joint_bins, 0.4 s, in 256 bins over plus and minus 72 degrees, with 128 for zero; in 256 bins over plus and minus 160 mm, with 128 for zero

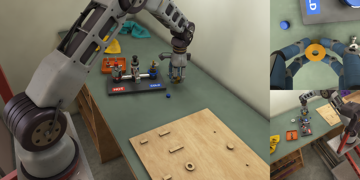R joints -18 46 84 0 50 -50, 903 202 52, 0 -1 -100, 36 93 -1, 16, tips 19 -15 145, 18 17 145, -18 18 145, -18 -16 146. Torso joints 393. Base. Camera 348 -484 690, 34 69 -64, 90 -44 -1

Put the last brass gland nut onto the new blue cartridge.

120 116 130 128 138 136 4 128 128 128 128 128 128 128 128 128 128 128 128 128 128 128 128
